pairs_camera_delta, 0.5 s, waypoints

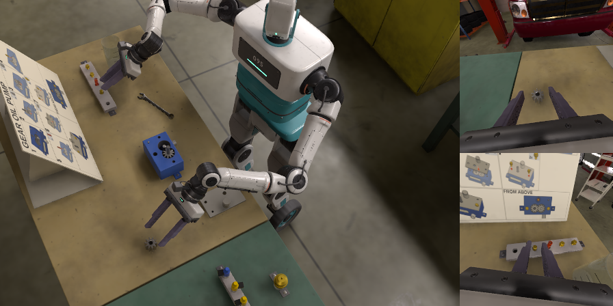R -463 -259 1930, -74 49 45, -24 -83 50, 27. L -228 251 1620, -64 72 28, -61 -69 39, 65. Base. Camera 2564, 6 -53 -85

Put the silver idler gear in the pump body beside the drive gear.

R: position x=+0 y=+0 z=+0 | L: position x=-19 y=+30 z=+26 rotation rx=+0.4 ry=+0.0 rz=+0.6
